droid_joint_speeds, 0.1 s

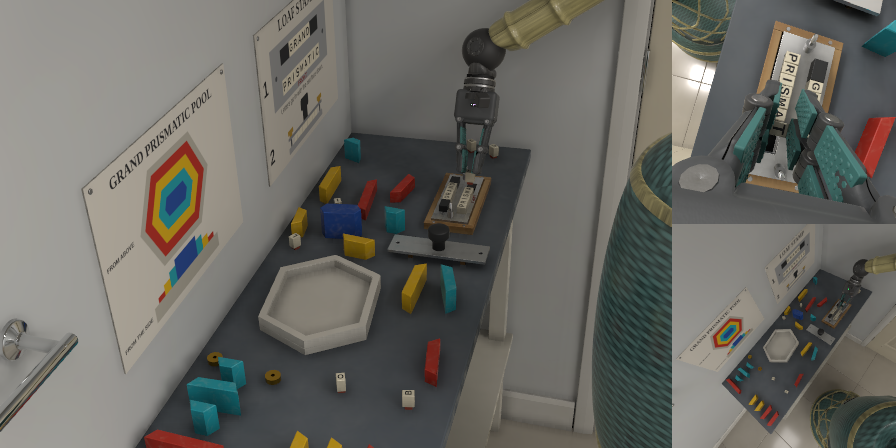R joints 141 42 17 105 -21 -59 73, 667 -296 936, -21 45 -87, 91 42 0, 17. Torso joints 563. Base. Camera -259 1017 1791, 60 -60 -52, -73 -68 -5

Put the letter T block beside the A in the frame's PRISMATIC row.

[-0.02, 0.00, 0.00, -0.01, 0.00, 0.01, -0.01, 0.89, 0.000, 0.000, 0.000, 0.00]
